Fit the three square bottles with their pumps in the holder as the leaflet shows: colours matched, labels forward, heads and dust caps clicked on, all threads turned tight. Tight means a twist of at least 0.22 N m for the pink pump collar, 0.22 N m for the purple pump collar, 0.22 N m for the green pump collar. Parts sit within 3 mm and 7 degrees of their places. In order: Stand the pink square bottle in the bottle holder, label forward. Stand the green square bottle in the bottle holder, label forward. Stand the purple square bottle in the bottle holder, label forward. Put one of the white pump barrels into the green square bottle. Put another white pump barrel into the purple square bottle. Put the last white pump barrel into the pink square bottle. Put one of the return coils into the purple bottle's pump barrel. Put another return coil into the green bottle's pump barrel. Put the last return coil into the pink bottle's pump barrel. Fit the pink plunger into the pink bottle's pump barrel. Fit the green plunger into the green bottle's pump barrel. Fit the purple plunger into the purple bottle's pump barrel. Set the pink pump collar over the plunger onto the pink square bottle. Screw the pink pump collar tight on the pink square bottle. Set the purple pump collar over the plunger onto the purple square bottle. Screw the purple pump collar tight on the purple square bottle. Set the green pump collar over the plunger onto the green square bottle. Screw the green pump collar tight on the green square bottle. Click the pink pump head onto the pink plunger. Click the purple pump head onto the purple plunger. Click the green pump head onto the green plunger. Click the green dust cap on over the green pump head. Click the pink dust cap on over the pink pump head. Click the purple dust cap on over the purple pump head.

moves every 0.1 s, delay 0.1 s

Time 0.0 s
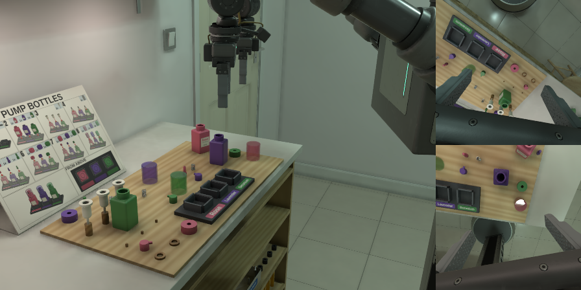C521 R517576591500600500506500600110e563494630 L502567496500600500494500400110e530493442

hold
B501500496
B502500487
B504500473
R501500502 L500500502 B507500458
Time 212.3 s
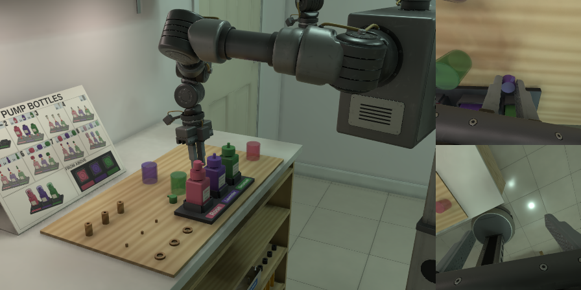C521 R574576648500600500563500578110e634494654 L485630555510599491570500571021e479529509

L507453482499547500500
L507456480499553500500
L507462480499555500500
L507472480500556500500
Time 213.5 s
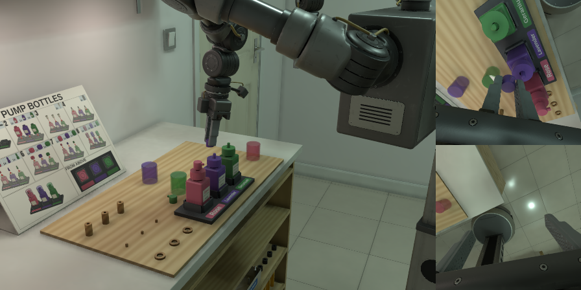C521 R574576648500600500563500578110e634494654 L494608535487599498518500402021e480505491

L506501488500538500500
L504500492500526500500
L503500495499516500500
L502500498499508500500
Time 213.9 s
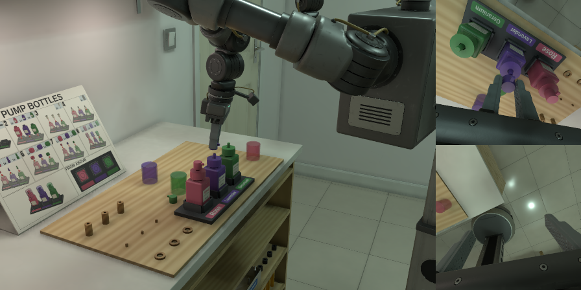C521 R574576648500600500563500578110e634494654 L496608531487599503479500402021e478507485

L501500499500503500500
L500500500
hold
L500500500500500500500
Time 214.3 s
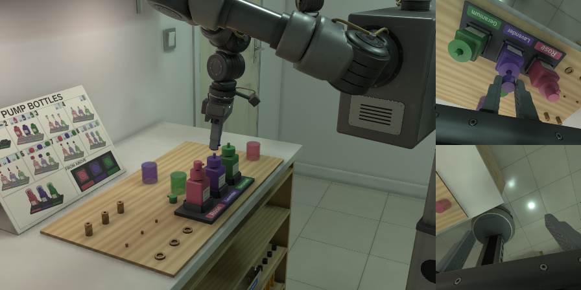C521 R574576648500600500563500578110e634494654 L496608531487599503476500403021e478507485

L500501500
L500504500
L500508500
L500510500
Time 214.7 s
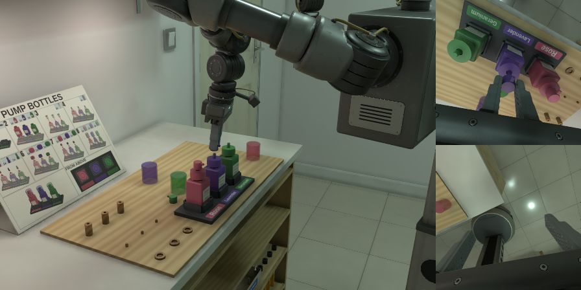C521 R574576648500600500563500578110e634494654 L496610531487599503476500403021e478508485

L500511500
L500510500
L500511500
L500513499
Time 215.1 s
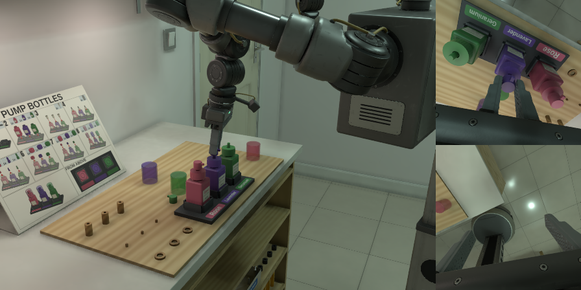C521 R575576648500600500563500578110e634494654 L496612531486599503476500403021e477511486

L500513499
hold
hold
L499504499
L499499499
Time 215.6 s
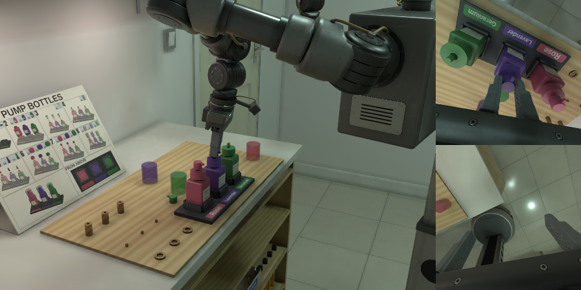C521 R575576648500600500563500578110e634494654 L496614531486599503476500403021e477512487

L499496500
L500493500
L501490500
L501490500
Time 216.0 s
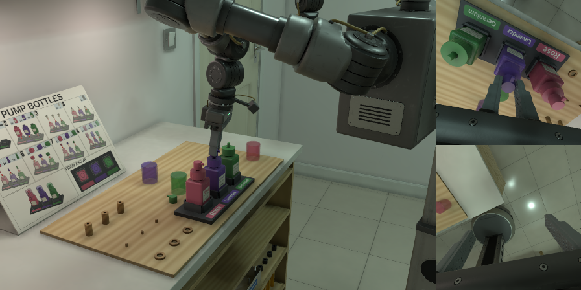C521 R574576648500600500563500578110e634494654 L496612531487599503476500403021e477510486

L500493500
hold
hold
hold
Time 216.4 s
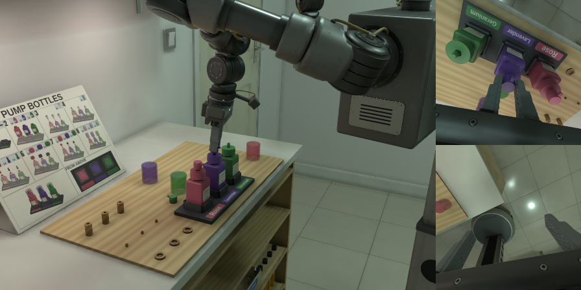C521 R574576648500600500563500578110e634494654 L496610531487599503476500403021e477509485

hold
hold
L501505500e500501503
L501510500e499505505
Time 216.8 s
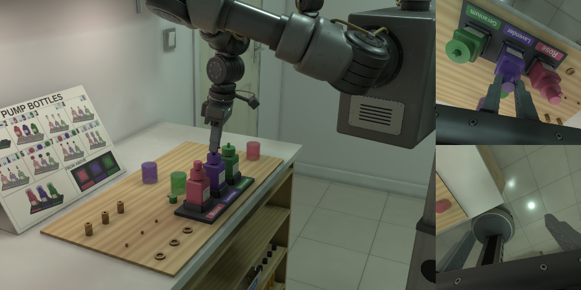C521 R574576648500600500563500578110e634494654 L496610531487599503476500403021e477509485

L500511500e499506504
L500507500500500500513
hold
hold
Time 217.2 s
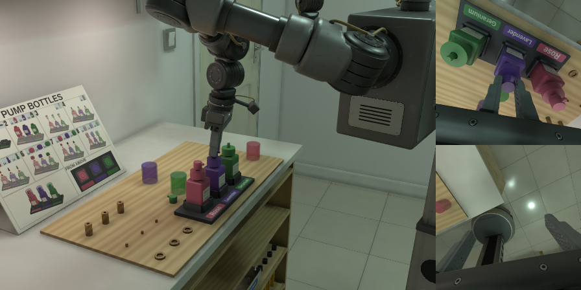C521 R574576648500600500563500578110e634494654 L496613531487599503476500403021e477511487

hold
hold
hold
hold
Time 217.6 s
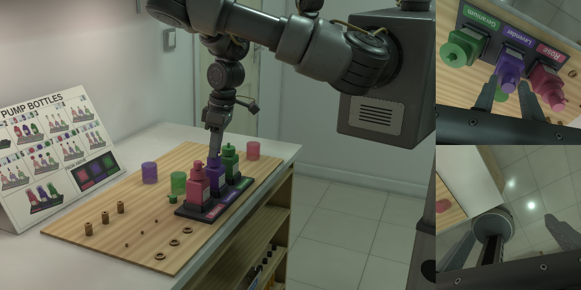C521 R574576648500600500563500578110e634494654 L496614531487599503476500403034e477511487

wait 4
L500500499
hold
hold
hold
L499486500500499500500
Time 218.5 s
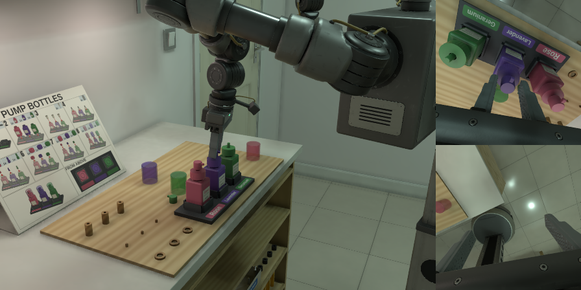C521 R574576648500600500563500578110e634494654 L496614530487599503476500403034e477511486

L498472500501496500495
L495466499501486500500
L492472496500473500500
L487484495499460500500e504487497
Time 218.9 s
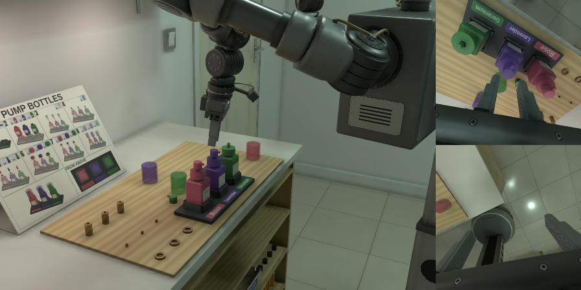C521 R574576648500600500563500578110e634494654 L494603530486599501493501400029e479504482

L483494495500451500500e502494500
L481500494500446500500
L482500494500445500500
L483500493500445500500
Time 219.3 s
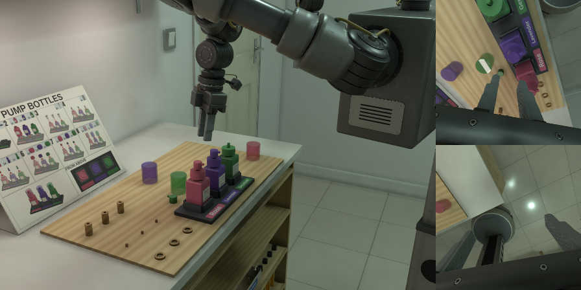C521 R574576648500600500563500578110e634494654 L488601528489599492558500419029e479503482

L484500493500445500500e498504496
L484503494500445500500
L483506495500446500500
L483513495500445500500
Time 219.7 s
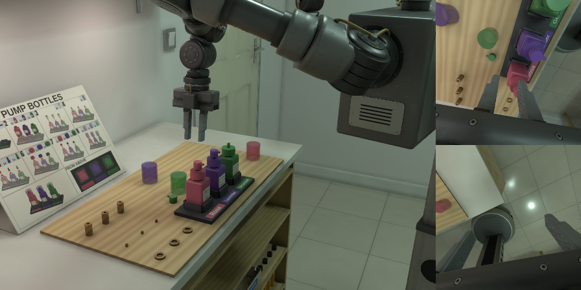C521 R574576648500600500563500578110e634494654 L482602525497599487598500479029e478506480

L483519496500445500500
L484528496500446500500
L484535496500445500500e491530494
L484540496500446500500
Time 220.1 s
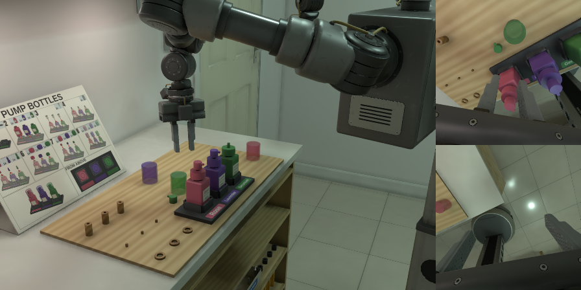C521 R574576648500600500563500578110e634494654 L475612523507599488586500551029e474516476

L483542497500447500500
L485542498500453500500
L488540498500462500500
L493534499500477501500
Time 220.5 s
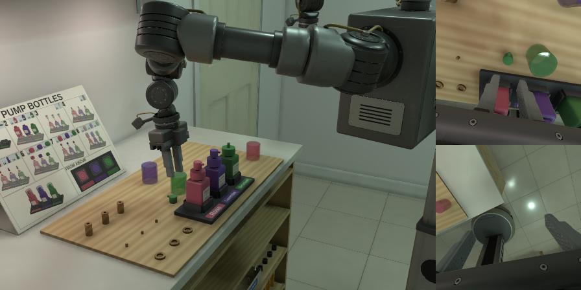C521 R574576648500600500563500578110e634494654 L469628522514599495539500592029e472530473

L497527499500489501500
L500518500
L500511500
hold
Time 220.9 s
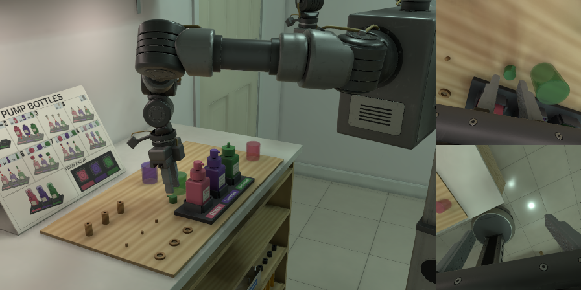C521 R574576648500600500563500578110e634494654 L469637522513599496530500596029e471536474

hold
hold
hold
L500504501
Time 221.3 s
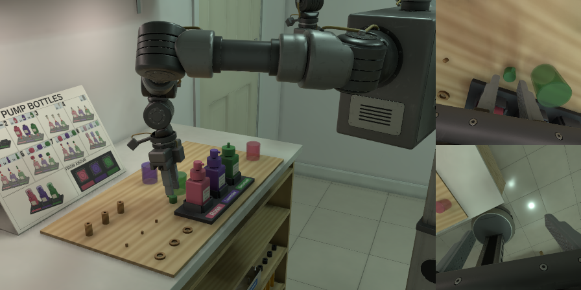C521 R574576648500600500563500578110e634494654 L469637521513599496530500595029e471536473

L501509501501499500500
L501514501
L500515500
L499512500500500500500
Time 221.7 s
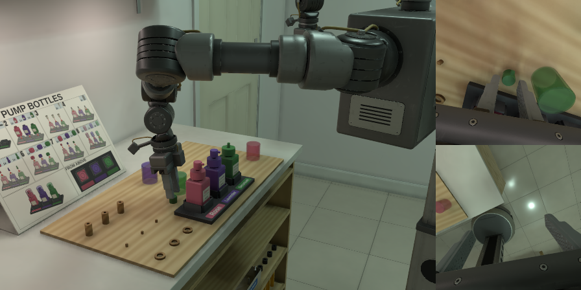C521 R574576648500600500563500578110e634494654 L469642522513599497529499596029e471539474

L500508500
hold
hold
hold
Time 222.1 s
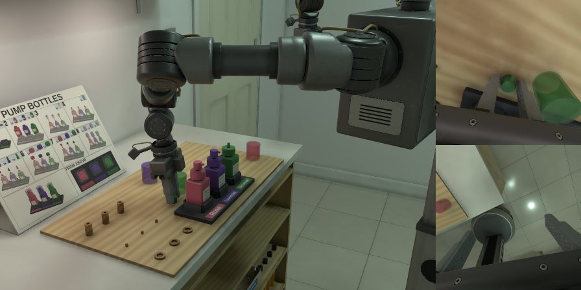C521 R574576648500600500563500578110e634494654 L469644522513599496529499596029e471541475

L500500499500500500481
hold
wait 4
L500497500
L500492500
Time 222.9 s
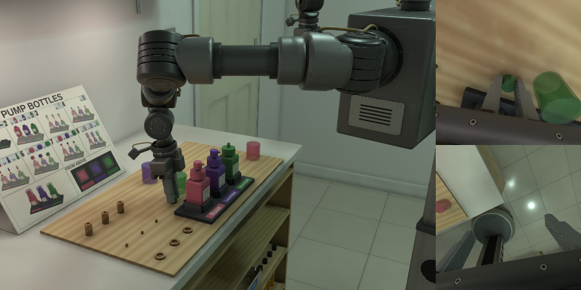C521 R574576648500600500563500578110e634494654 L469644522513599496529500596021e471540475

L501485501500502500500e500486500
L503479502500506500500
L507470504500515500500
L511463506499523500500
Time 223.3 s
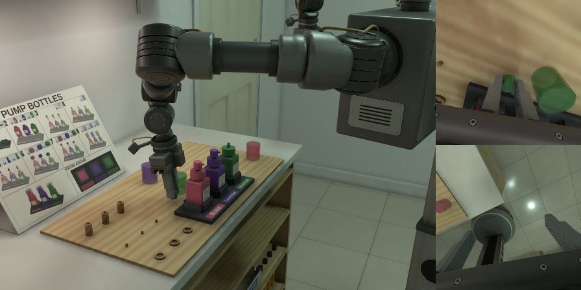C521 R574576648500600500563500578110e634494654 L469638522513599496534499594021e471534475

L515458509500534500500
L519457512500543500500
L522458514500551500500
L523461515499554500500e512463526
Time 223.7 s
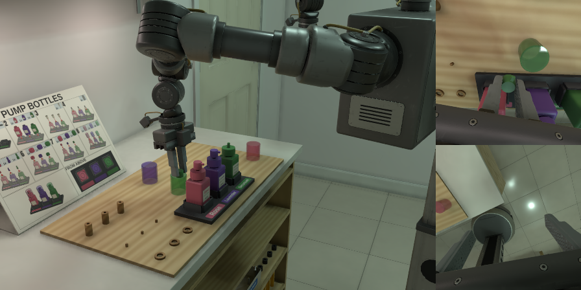C521 R574576648500600500563500578110e634494654 L475622526509599491574499568021e473522480

L524467516499556500500e513466527
L524474516499557500500e514470526
L524483517500556500500e513479524
L523490517500557500500e513483524
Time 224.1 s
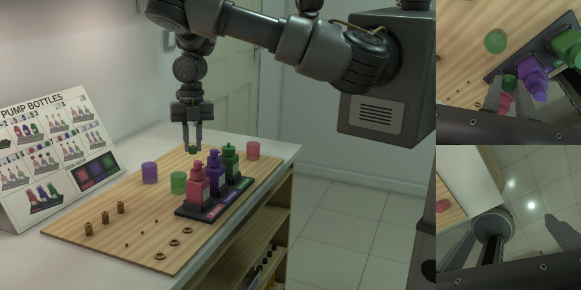C521 R574576648500600500563500578110e634494654 L484610533499599486600500499021e478510490

L524496518500557500500e511488523
L524499518500557500500e511491523
L525500519500556499500e510493521
L524500519500556499500e510493519
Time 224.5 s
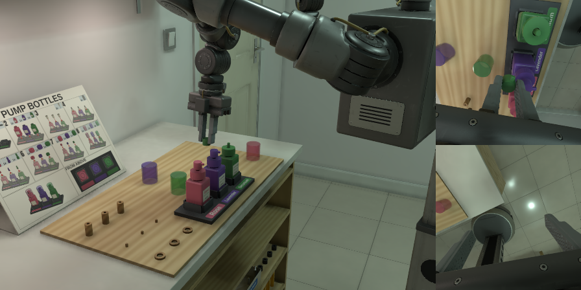C521 R574576648500600500563500578110e634494654 L493608540490599490571500430021e482506500

L524501518501555499500e510496517
L523501517501552500500
L520500514501544500500
L516500512500536500500
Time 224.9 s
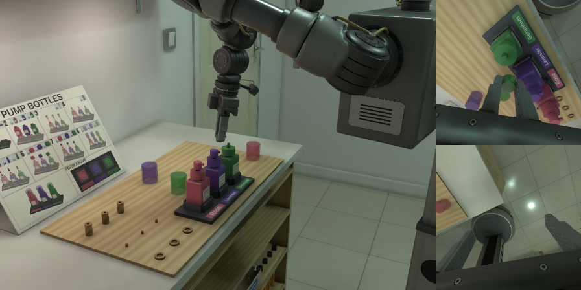C521 R574576648500600500563500578110e634494654 L502608548486599500507501400021e485504505

L511500508500524500500
L507500505500516500500
L503500502
hold
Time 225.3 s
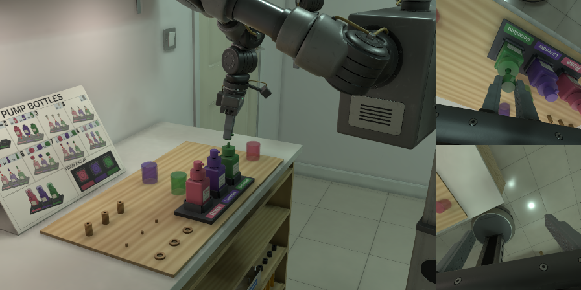C521 R574576648500600500563500578110e634494654 L506608551487599504476501403021e486504507

L500500500500500500500
hold
hold
L500503500
L500506500
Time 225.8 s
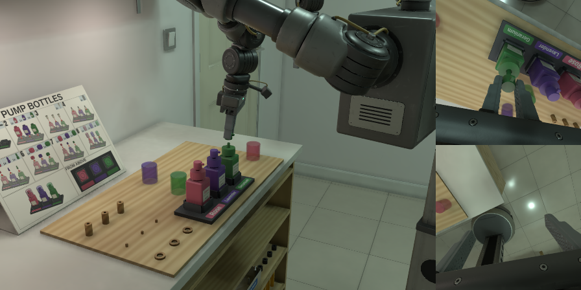C521 R574576648500600500563500578110e634494654 L506608551487599504475500403021e486505507

L500509500
L500508500
L500508500
L500507500
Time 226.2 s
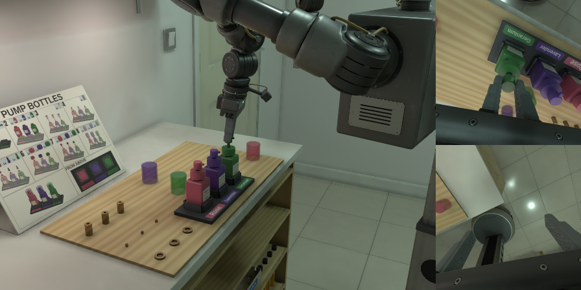C521 R574576648500600500563500578110e634494654 L506611551487599504476500403021e485507508

L500508500
L500510499
L500512499
L500513500
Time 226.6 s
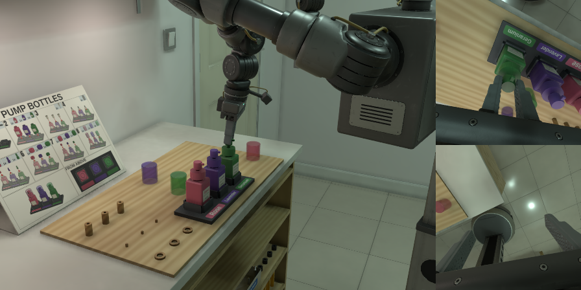C521 R575576648500600500563500578110e634494654 L506613551486599504476501403021e485509509

hold
L500509500
L499509499
hold
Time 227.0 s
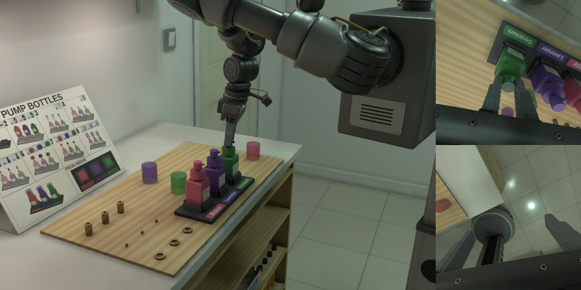C521 R575576648500600500563500578110e634494654 L506614551486599504476501403021e485509509

hold
L499504499
L499499499e502496500
L499496500
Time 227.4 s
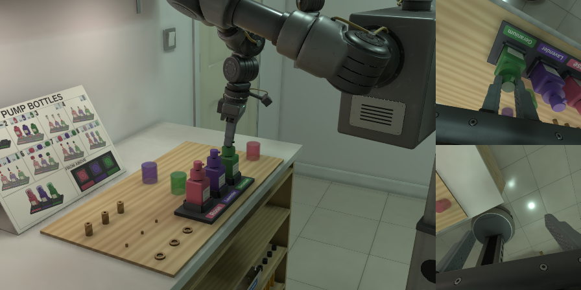C521 R575576648500600500563500578110e634494654 L506614551486599504476501403021e485509509

L500492500
L501490500
L501490500
hold
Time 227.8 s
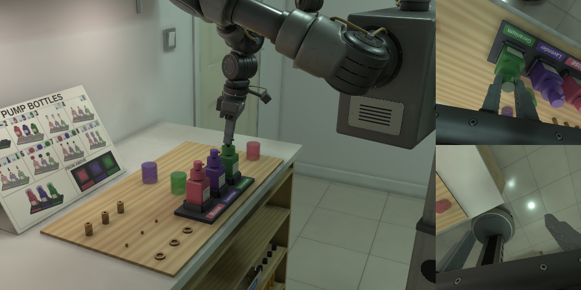C521 R574576648500600500563500578110e634494654 L506611551487599504476500403021e486506508

hold
hold
hold
hold
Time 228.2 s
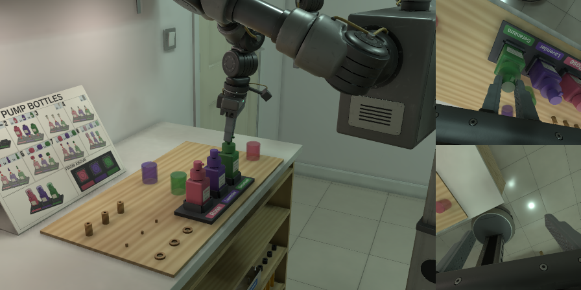C521 R574576648500600500563500578110e634494654 L506610551487599504476500403021e486506508

L500505499
L500510499
L500511499
L500506500500500500513
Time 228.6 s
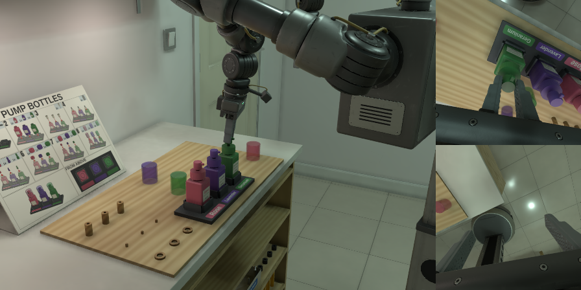C521 R574576648500600500563500578110e634494654 L506613551487599504476500403021e485508509

hold
L501501500
hold
hold
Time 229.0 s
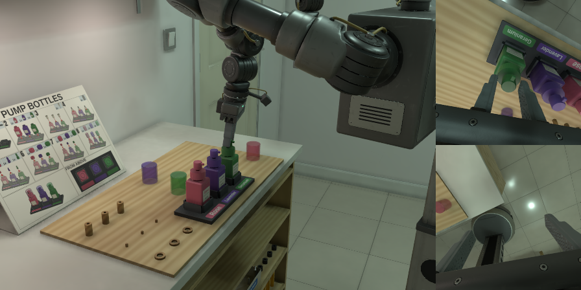C521 R574576648500600500563500578110e634494654 L506614551487599504476500403034e485509509

hold
L500488500
L499476499500500500528
L492471497500497499500
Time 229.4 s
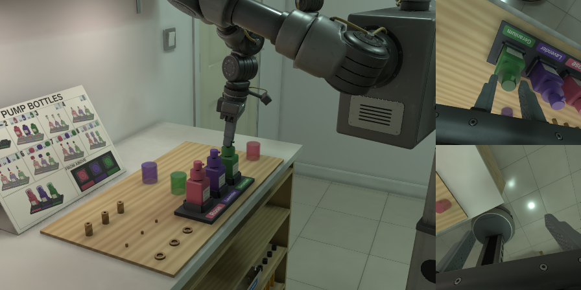C521 R574576648500600500563500578110e634494654 L506610551487599504476501403034e486505508

L484477493499493498500
L472489490499488497500
L464501488499485496500e488503474
L461516486499483496500
